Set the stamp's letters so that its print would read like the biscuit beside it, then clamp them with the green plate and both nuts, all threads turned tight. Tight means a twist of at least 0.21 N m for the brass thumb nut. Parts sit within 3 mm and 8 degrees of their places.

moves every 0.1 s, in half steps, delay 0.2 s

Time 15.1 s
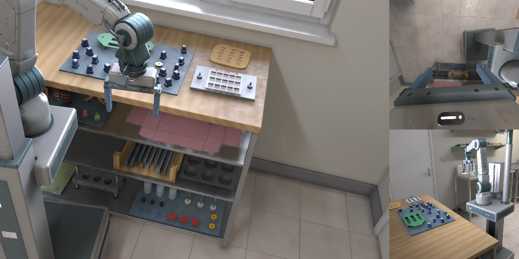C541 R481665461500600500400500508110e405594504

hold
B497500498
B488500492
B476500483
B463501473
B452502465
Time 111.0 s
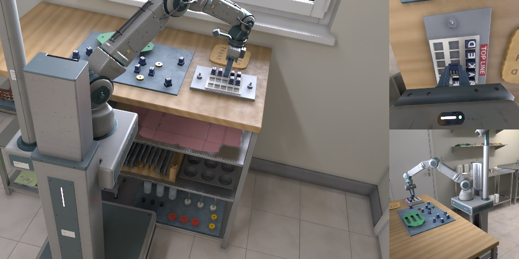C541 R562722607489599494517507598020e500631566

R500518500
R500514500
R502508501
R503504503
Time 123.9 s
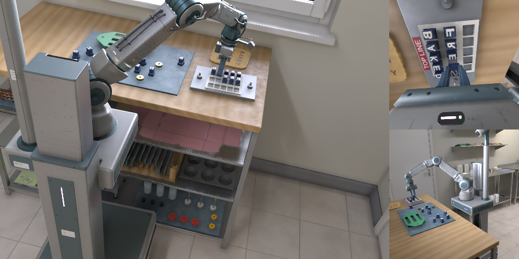C541 R555722609489599494483493402020e509629550

R500522500
R500514500
R502506501
R504502501
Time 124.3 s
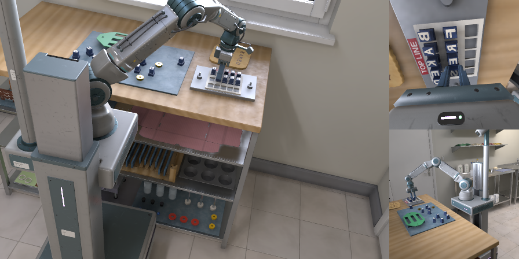C541 R555728609489599494483493402020e511632551

R501504503504500493500
R497506501507500485500
R496508499509500484500
R496508499506500487500
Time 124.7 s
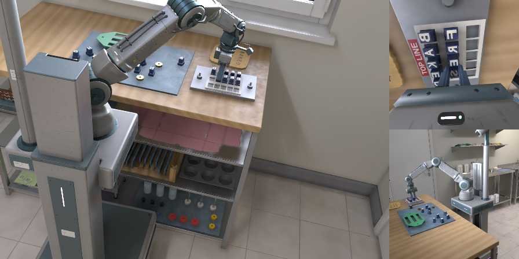C541 R556729609492600496483495402020e511632551

R499506497504500493500
hold
hold
hold
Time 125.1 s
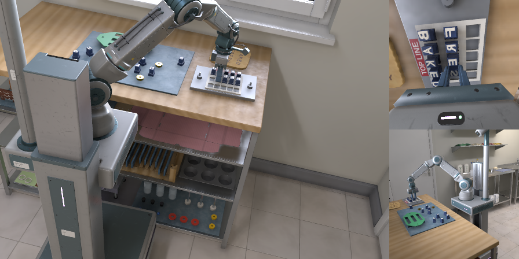C541 R555730609500600500483500402020e508627549

R500500500500500500514
hold
hold
hold
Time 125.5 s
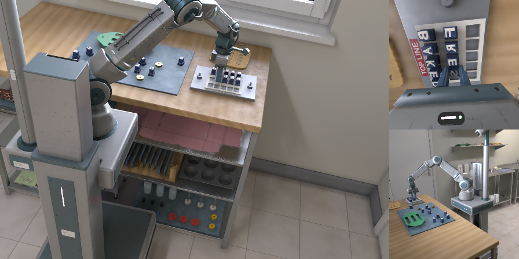C541 R555730609500600500483501402034e508627549

R500498500
R500490500
R500476500
R497452501500498500500
R489436503500494500500
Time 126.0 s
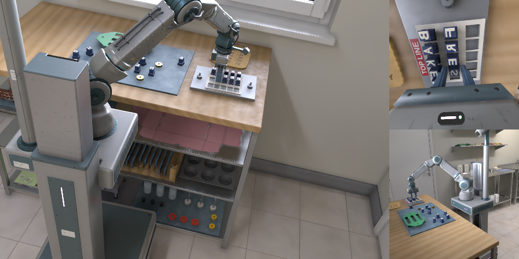C541 R555730609500600500483500402034e508627549

R455440510500486500500
R416456519500480500500
R391478525498478499500
R384492527498478499491
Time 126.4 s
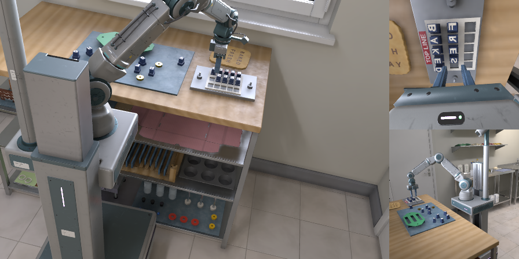C541 R550718610500600501489501401034e503622547

R384500527500478500500
R384500527500478500500
R382500527499478502500
R382500527499478502500
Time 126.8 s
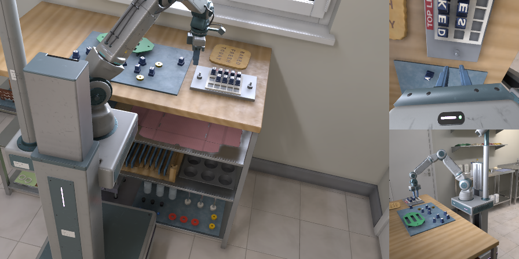C541 R529716615501600500503500400025e493613547

R382500527500478500500
R384498527500476500500
R384500527499476502500
R384500527499478502500
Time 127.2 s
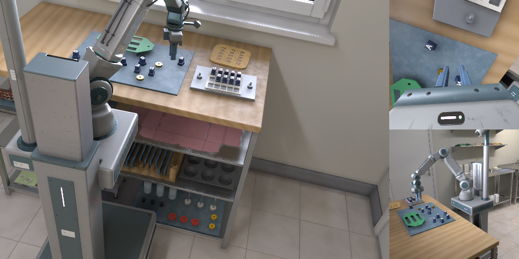C541 R502716621501600500520500402025e484609550

R382500527500478500500
R382500527500478500500
R384500527500478500500
R386500528499478502500e476506528
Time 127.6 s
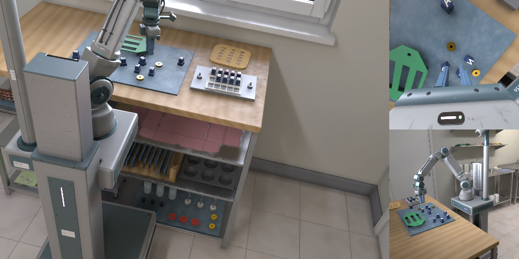C541 R478716626501600500536500407025e476607554

R384500527501478503500e477508532
R384500527502478501500e474510536
R384502527500478500500e467512542
R382506527500478500500e466518546
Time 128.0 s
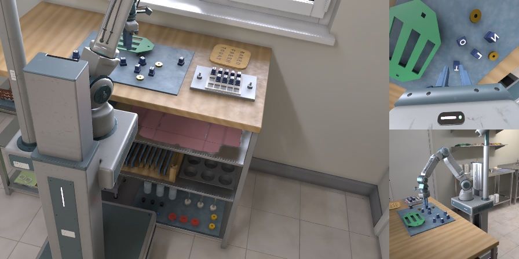C541 R455716632500600500550500413025e470608560

R386516526500478500500
R391524525500478500500
R405532521499480502500
R422532519499484502500
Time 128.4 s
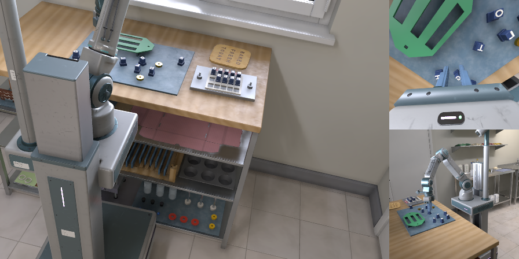C541 R431719637501600500563500422025e463611569

R449526513502490501500
R468516507502494501500
R487508502
R496502501
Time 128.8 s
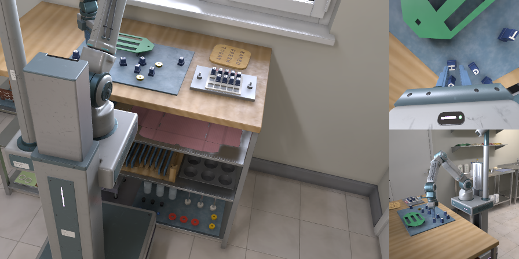C541 R417725641500600500570500429025e457617579

hold
hold
R501506503500498500500
R501516504
R501526504
